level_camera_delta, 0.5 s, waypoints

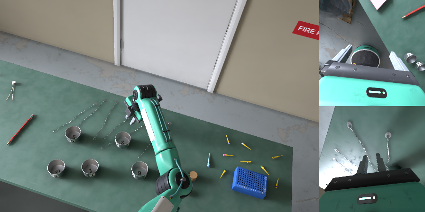R -16 1104 787, -25 96 9, 59 22 -78, 25. L -569 946 485, 0 100 0, 87 0 49, 110. Camera 1138, 8 78 62, 99 -10 0

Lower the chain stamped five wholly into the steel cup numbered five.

R536508479490495473500 L500500500
